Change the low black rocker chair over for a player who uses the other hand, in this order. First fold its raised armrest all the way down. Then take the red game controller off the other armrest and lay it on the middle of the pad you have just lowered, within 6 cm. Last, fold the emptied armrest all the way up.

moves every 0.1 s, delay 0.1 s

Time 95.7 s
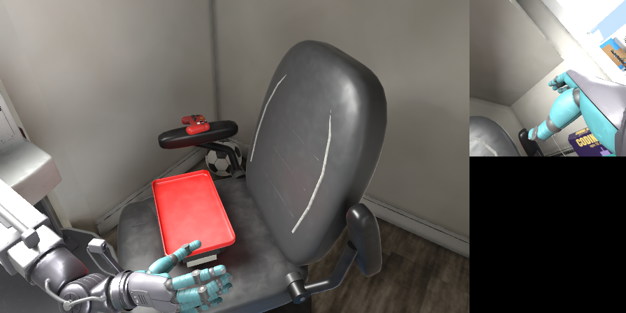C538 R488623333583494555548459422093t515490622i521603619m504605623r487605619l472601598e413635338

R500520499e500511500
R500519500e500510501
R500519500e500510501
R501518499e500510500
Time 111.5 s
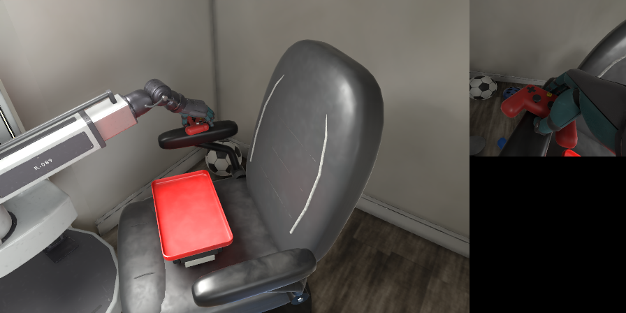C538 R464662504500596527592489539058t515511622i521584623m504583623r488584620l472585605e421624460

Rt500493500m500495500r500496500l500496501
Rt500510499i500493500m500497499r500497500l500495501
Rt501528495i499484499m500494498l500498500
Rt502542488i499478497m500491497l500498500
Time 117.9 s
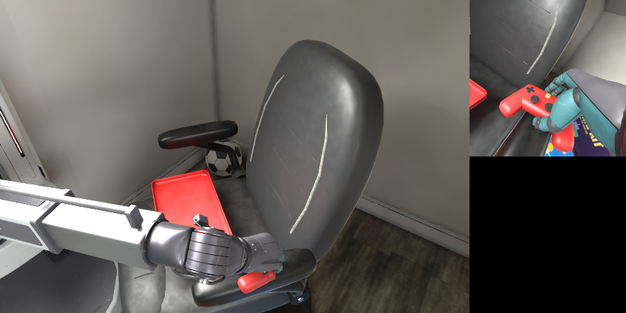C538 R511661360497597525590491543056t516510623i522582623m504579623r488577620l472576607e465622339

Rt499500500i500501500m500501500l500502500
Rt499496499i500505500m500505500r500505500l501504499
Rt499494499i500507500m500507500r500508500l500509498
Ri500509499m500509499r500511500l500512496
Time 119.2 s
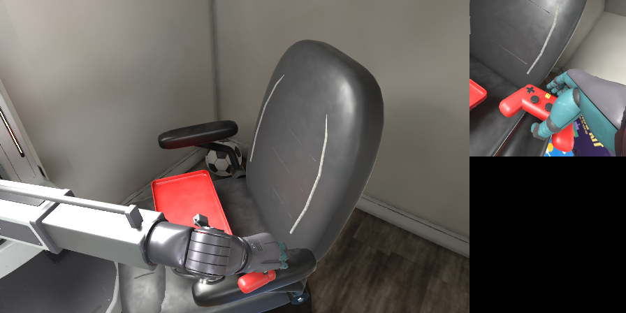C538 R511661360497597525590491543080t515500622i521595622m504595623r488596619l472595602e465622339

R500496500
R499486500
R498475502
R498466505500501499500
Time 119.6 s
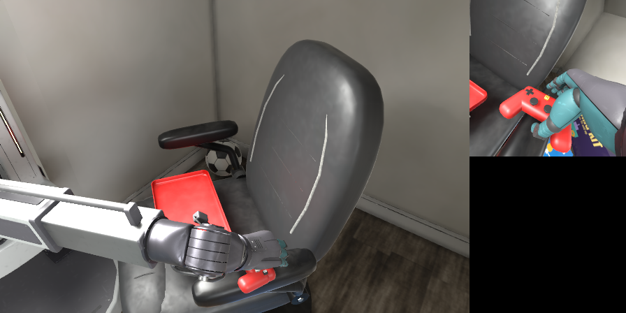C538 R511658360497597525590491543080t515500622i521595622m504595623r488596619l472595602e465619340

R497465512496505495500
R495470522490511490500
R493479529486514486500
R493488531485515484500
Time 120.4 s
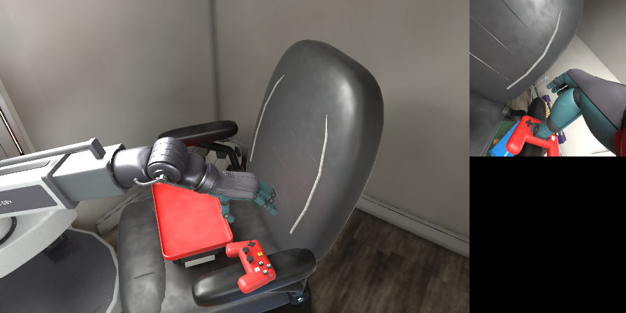C538 R507639379531595490594471519080t515500622i522595622m504595623r488596619l472595602e442609377

R488505534486513484500
R487506535486513484500
R485508535486513484500
R483509536486512483500
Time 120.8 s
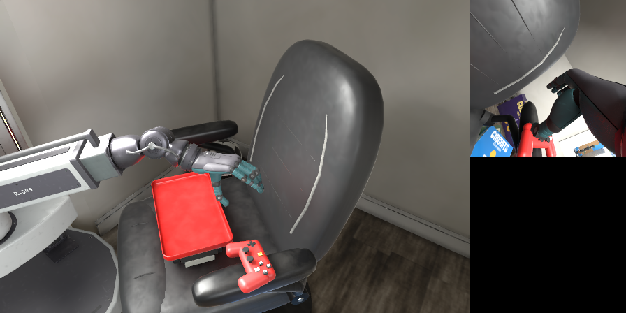C538 R503640393548579462587451508080t515500622i522595622m504595623r488596619l472595602e430621402

R480511537487511482500
R477514540487511482500
R472516543487511481500
R467518544488509479500
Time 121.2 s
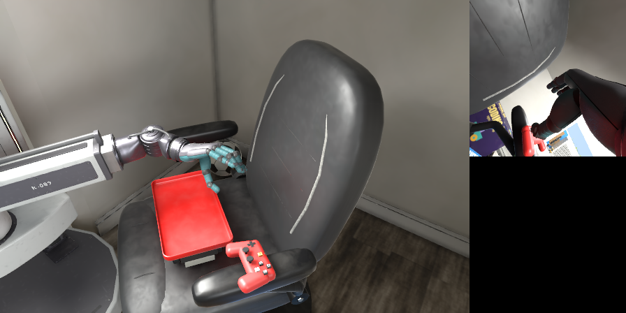C538 R494643409558554439572431506080t515500622i522595622m504595623r488596619l472595602e421637425

R464520543491506480500
R462521541493504482500
R459523539494502483500
R458524537496500485500
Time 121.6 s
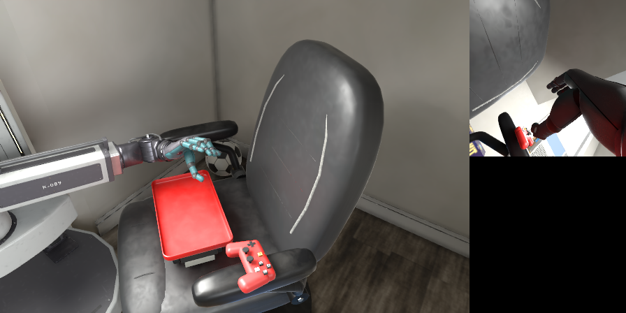C538 R478649428564525427548413512080t515500622i522595622m504595623r488596619l472595602e410658444

R459525536498497486500
R459525535499495487500
R459525535500492488500
R459523535502489487500
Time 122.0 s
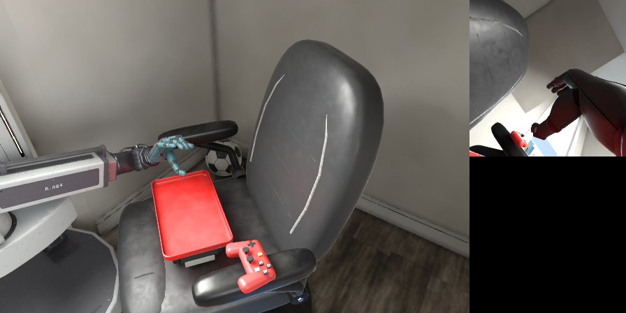C538 R459658446572506430525405518080t515500622i522595622m504595623r488596619l472595602e397675455

R461521536505485487500
R466518536506481489500
R471516535506478491500
R479515532506477493500
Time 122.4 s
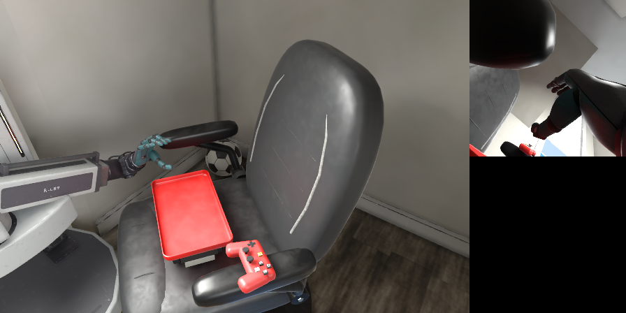C538 R442666463586493450502401516080t515500622i522595622m504595623r488596619l472595602e383687462

R488515531506476496500
R495513531505475498500
R500511531504476499500
R504508529503478499500
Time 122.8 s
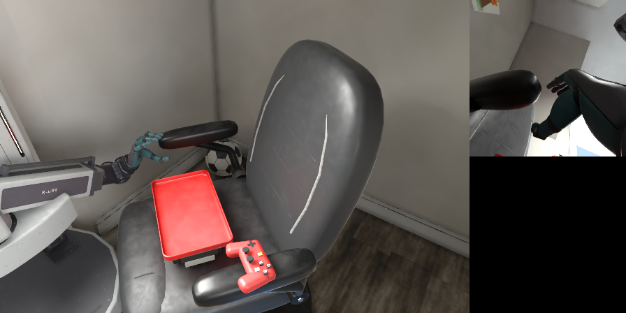C538 R435671479598489484489401505080t515500622i522595622m504595623r488596619l472595602e378694463

R506505523502482499500
R505504514502488500500
R504503506501493501500
R502501502
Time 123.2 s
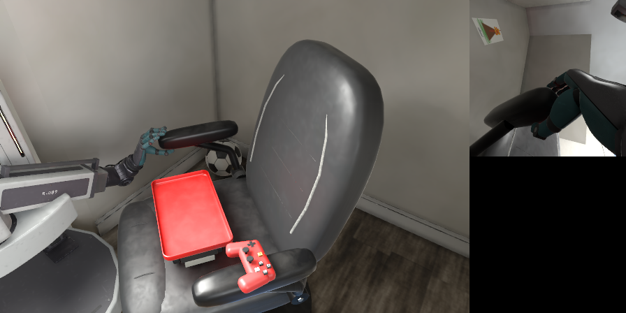C538 R437673491599487510488401498080t515500622i522595622m504595623r488596619l472595602e380696464

hold
hold
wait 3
R501501498
hold
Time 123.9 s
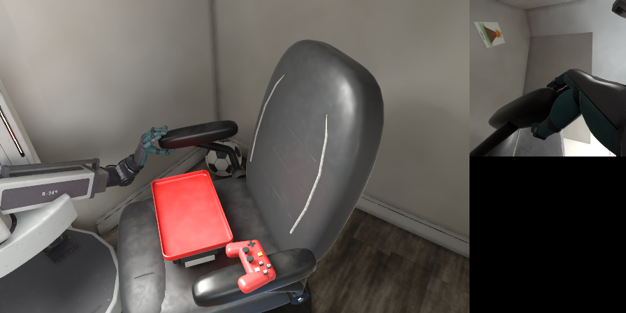C538 R437673492598488513488401498080t515500622i522595622m504595623r488596619l472595602e380696464

hold
hold
R503502501501497500500t500503500i500497501m500496500r500496500l500497501
R506504502501495500500t500507500i499493501m500493500r500492500l500495502
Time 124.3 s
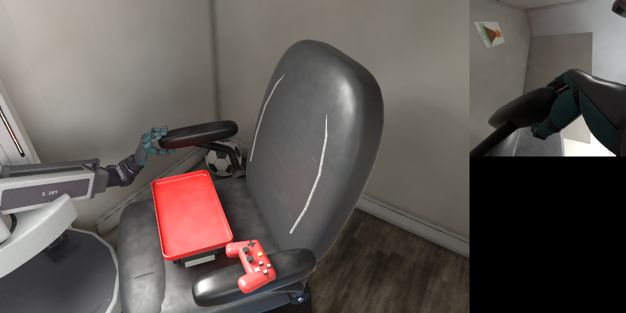C538 R438673492598488513488401498080t515500622i522595622m504595623r488596619l472595602e381696464

R506505502501495501500t500510500i499490501m500490500r500490500l500492503
R505504501501496501500t500511500i500489501m500489500r500489500
R504503500t500509500i500490500m500489500r500489500l500493502
R502501500500499500500t500507500i500489500m500489500r500489500l500492502
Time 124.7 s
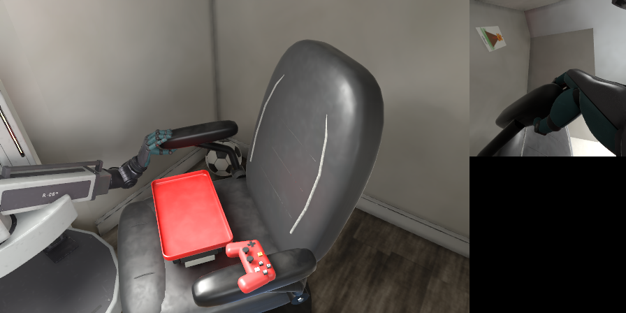C538 R440675493597489520489401495058t515511622i521583623m504583623r488584619l472587605e383697463

R500501500t500505500i500501500m500489500r500489500l500492502
Rt500505500m500501500r500496500l500493502
Rt500506500r500502500l500492501
Rt500507500l500496501
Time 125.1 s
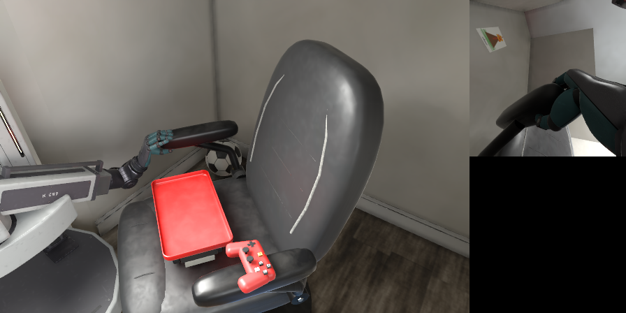C538 R440674493597488520489401496049t515518622i521583623m504580624r487577620l472577607e383697463

Rt500500499m500499500r500499500l500499500
Rt501509497i500491500m500493499r500497499l500504500
Rt502524492i500482499m500488498r500494499
Rt504535486i499477497m501486496r501493499
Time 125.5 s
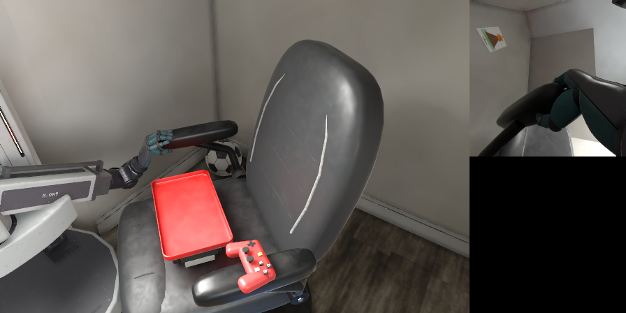C538 R440675493597489520489401496046t515520622i521582623m504580623r487579619l472576607e383698463

R501499500500500501500i499480498
R508491502499500505500t504537485i499477497m501484496r501493499l500498500
R517480504497500509500i500479497l500496500
R526471506496500512500t504539484m500487497
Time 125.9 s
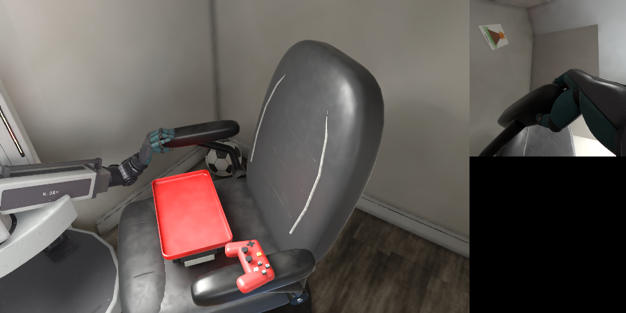C538 R443672494598495521495400497043t515519622i521577623m504577622r488576619l472577607e383695463

R532467507496500515500i499482497
R536467508495500516500
R537470507495500516500
R535475506495500516500
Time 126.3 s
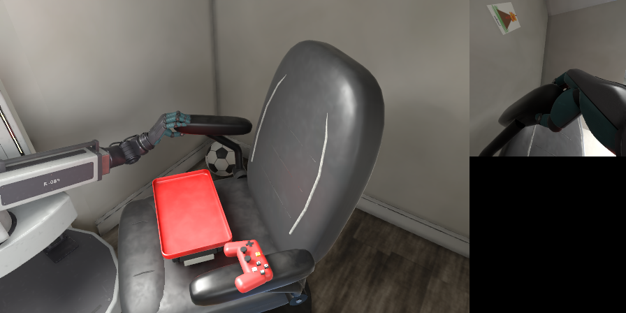C538 R457659499596520520519402505043t516519622i521577623m504577622r488575619l472574607e389675464

R532479506496500516500
R530483506496500517500
R530485506496500517500
R534486507495500517500
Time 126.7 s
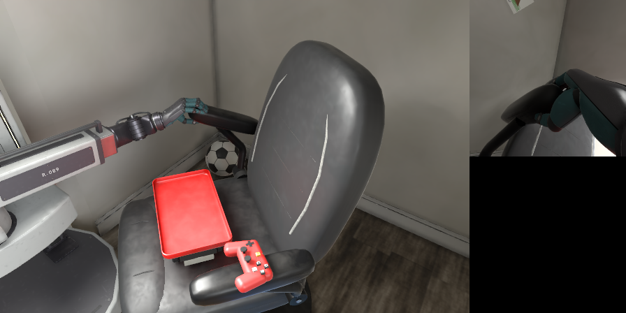C538 R470652503588545518543411513043t517519622i521577623m504576622r488574619l472574607e398656467

R539487509495500517500t502541482m500488498r500497500
R544489511495500517500
R547491513495501518500
R549494514495501518500t501539483i500481497
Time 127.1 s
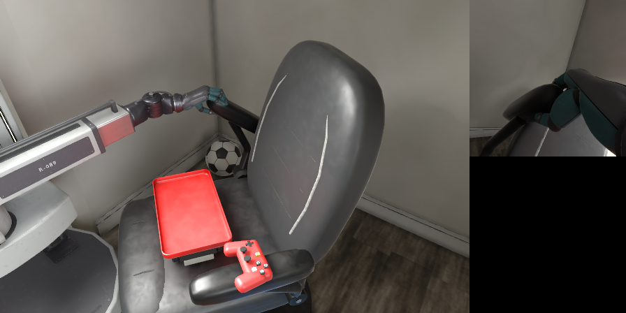C538 R487647508574566514564425519043t517520622i521578623m504577623r488574619l472574607e413640473

R550498514494500518500
R550503515495500516500t500535486i500483498
R550507516496499513500t501539483i500480497r501496500
R549512516497499510500t501538484m501486497
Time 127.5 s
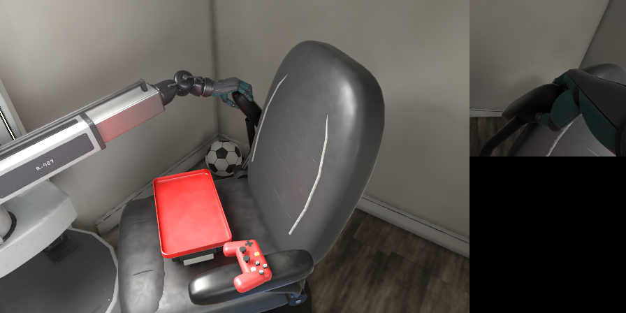C538 R508646515556582508579444524043t516521622i520579623m503578623r487575619l472574607e438626482

R545515515497499507500r501494499
R535514512498499505500t501536485i500478497m501484496
R524512509499499504500
R512509506499499502500
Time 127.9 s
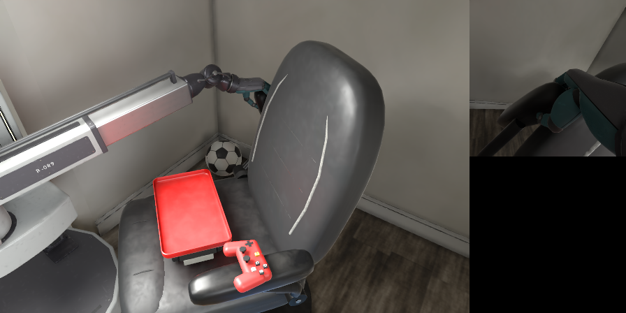C538 R525651520546589504585455527043t515522621i520580623m503579624r487577620l472574607e459624490

hold
Rt504536486i501477497r501494499
hold
Rt503528491i501482498m501488497r501495499l500499500
R499505502t501510498i500494500m500496499r500498500l500500501
R499504502t499500500i499500500m500501500r500501500
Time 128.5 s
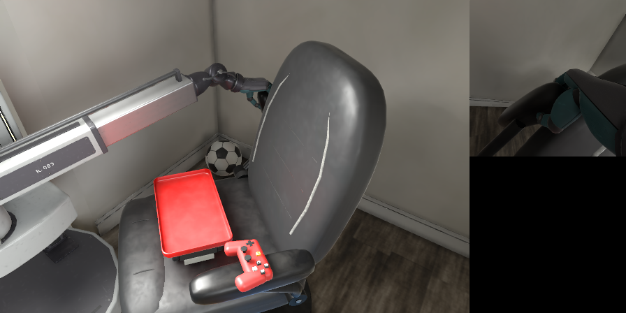C538 R527651521543590504586457527043t515521621i520580623m503579624r487577620l472573607e463623491

R499503502t500499500i500501500l500501500
R498503501m500501500r501501500l500503499
R497501499t501500500i501500500m500501500r500501500l500504499
R497499499t501498500i500502500m500503500r500503500
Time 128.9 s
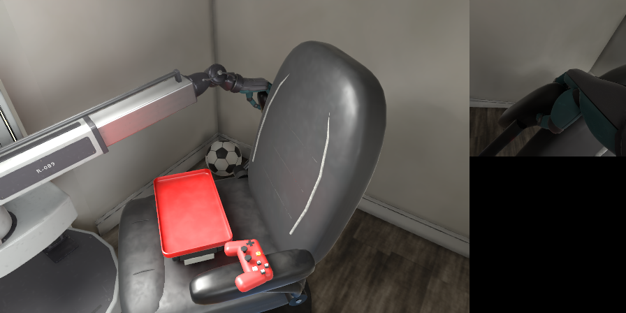C538 R526652521544589504586456528048t514519621i519583623m502581624r487579620l473576608e463623491

R495491500499498498500t501492500i500505500m501506499r500507500l500506499
R493482500499497497500t500488501i501508500m501508500r501509499l500508498
R488473499500497497500t500488501i501510499m501509500r501510500l500513496
R483467499500497497500t500489501i501510498m501509500r501510500
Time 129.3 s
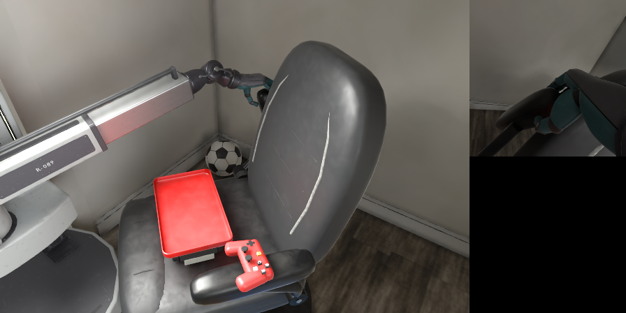C538 R524646522547588505583454531064t515509621i520590623m503588623r487587619l473583606e460620491

R477463498501498498500t500490500i501509497m501510499r500510500l500510496
R472463495502498499500t500489500i501509497m500510499r500509500l499510496
R466467488503499500500t500489500m500510500r500510500l499510495
R462475481504499502500r500505500
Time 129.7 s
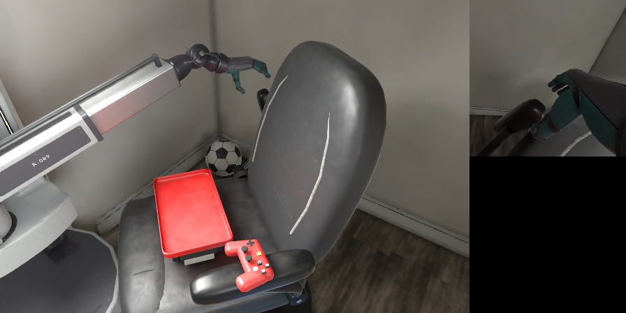C538 R513629520549587508581451532090t515496622i521602619m504600623r487599620l472597601e451608488

R464486476505500504500i500501500
R469496474506501504500r500502500
R476501478505501504500
R485504485
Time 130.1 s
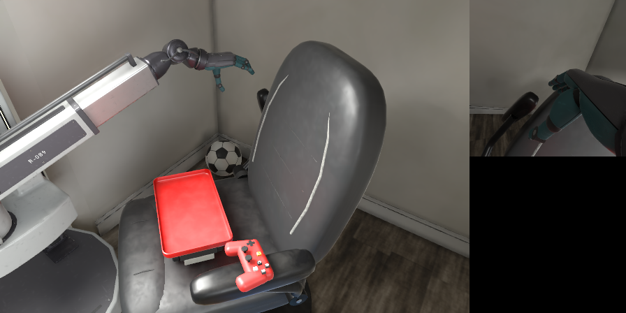C538 R497623511545588515583452528093t515490622i521604619m504605623r487604620l472602598e436602477

R494504492501500502500
R499502497
hold
hold
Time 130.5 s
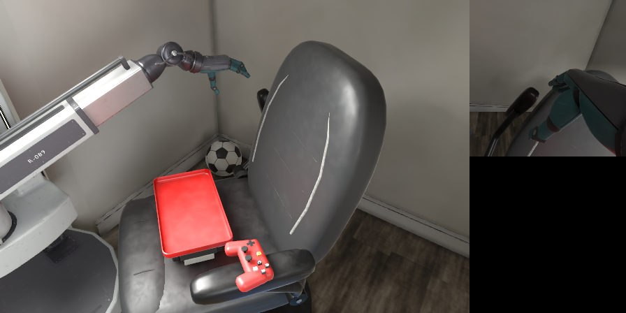C538 R494624508543589516584454528093t515490622i521604619m504605623r487605620l472602598e433602472

hold
hold
hold
hold
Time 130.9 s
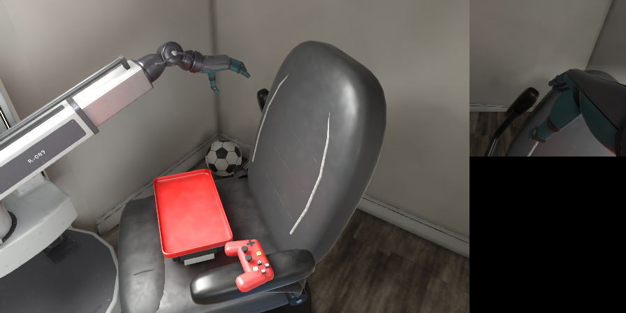C538 R494624508543589516584454528093t515490622i521604619m504605623r487605620l472602598e433602472

hold
hold
hold
hold
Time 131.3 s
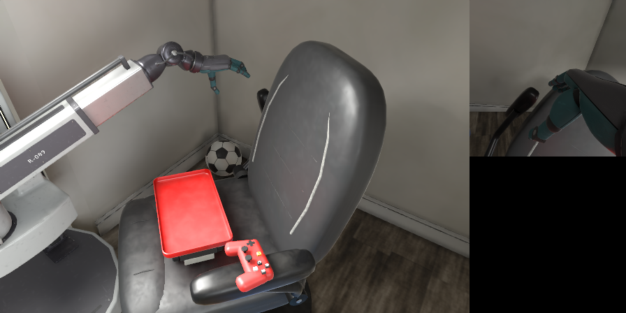C538 R494624508543589516584454528093t515490622i521604619m504605623r487605620l472602598e433602472

done
